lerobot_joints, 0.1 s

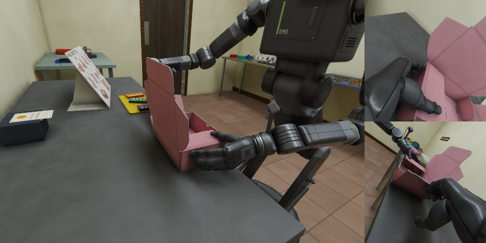R joints 25 41 -18 64 110 -78 -92, 461 -288 860, 12 45 -88, 21 86 47, 54, tips 15 12 124, 21 81 125, 4 81 125, -13 82 121, -27 84 110. L joints -3 13 -16 95 51 -18 47, 473 81 852, 39 -89 -24, -89 -43 13, 96, tips 19 11 123, 21 -104 125, 4 -104 125, -13 -105 122, -27 -102 104. Torso joints 371. Base. Camera 767 445 1143, -45 -78 -43, -88 48 5
{"right_j1.pos": 24.9, "right_j2.pos": 40.8, "right_j3.pos": -18.1, "right_j4.pos": 64.2, "right_j5.pos": 109.8, "right_j6.pos": -78.4, "right_j7.pos": -91.8, "right_grip.pos": 56, "right_thumb_x.pos": 15.3, "right_thumb_y.pos": 12.3, "right_thumb_z.pos": 124.0, "right_index_x.pos": 21.4, "right_index_y.pos": 81.2, "right_index_z.pos": 125.0, "right_middle_x.pos": 4.0, "right_middle_y.pos": 80.9, "right_middle_z.pos": 125.4, "right_ring_x.pos": -12.8, "right_ring_y.pos": 81.6, "right_ring_z.pos": 121.3, "right_little_x.pos": -27.4, "right_little_y.pos": 83.7, "right_little_z.pos": 109.6, "left_j1.pos": -3.4, "left_j2.pos": 13.2, "left_j3.pos": -15.7, "left_j4.pos": 94.7, "left_j5.pos": 50.5, "left_j6.pos": -17.6, "left_j7.pos": 47.0, "left_grip.pos": 100, "left_thumb_x.pos": 19.0, "left_thumb_y.pos": 10.6, "left_thumb_z.pos": 123.3, "left_index_x.pos": 21.3, "left_index_y.pos": -104.0, "left_index_z.pos": 124.6, "left_middle_x.pos": 3.9, "left_middle_y.pos": -103.9, "left_middle_z.pos": 125.2, "left_ring_x.pos": -12.6, "left_ring_y.pos": -104.8, "left_ring_z.pos": 121.8, "left_little_x.pos": -27.4, "left_little_y.pos": -102.0, "left_little_z.pos": 103.6, "t1.pos": 370.7, "forward.pos": 0.0, "left.pos": 0.0, "turn_left.pos": 0.0}

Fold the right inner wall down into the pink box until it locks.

{"right_j1.pos": 24.6, "right_j2.pos": 41.1, "right_j3.pos": -18.9, "right_j4.pos": 71.7, "right_j5.pos": 108.2, "right_j6.pos": -75.8, "right_j7.pos": -84.7, "right_grip.pos": 56, "right_thumb_x.pos": 15.4, "right_thumb_y.pos": 12.6, "right_thumb_z.pos": 124.0, "right_index_x.pos": 21.4, "right_index_y.pos": 81.4, "right_index_z.pos": 125.1, "right_middle_x.pos": 4.0, "right_middle_y.pos": 80.9, "right_middle_z.pos": 125.1, "right_ring_x.pos": -12.7, "right_ring_y.pos": 81.7, "right_ring_z.pos": 121.4, "right_little_x.pos": -27.5, "right_little_y.pos": 83.8, "right_little_z.pos": 109.6, "left_j1.pos": -3.3, "left_j2.pos": 13.2, "left_j3.pos": -15.9, "left_j4.pos": 94.4, "left_j5.pos": 50.7, "left_j6.pos": -17.3, "left_j7.pos": 46.8, "left_grip.pos": 100, "left_thumb_x.pos": 15.0, "left_thumb_y.pos": 10.5, "left_thumb_z.pos": 123.3, "left_index_x.pos": 20.6, "left_index_y.pos": -104.4, "left_index_z.pos": 124.9, "left_middle_x.pos": 3.7, "left_middle_y.pos": -103.9, "left_middle_z.pos": 124.9, "left_ring_x.pos": -12.5, "left_ring_y.pos": -105.2, "left_ring_z.pos": 121.8, "left_little_x.pos": -27.7, "left_little_y.pos": -103.6, "left_little_z.pos": 103.3, "t1.pos": 370.7, "forward.pos": 0.1, "left.pos": -0.2, "turn_left.pos": 0.0}
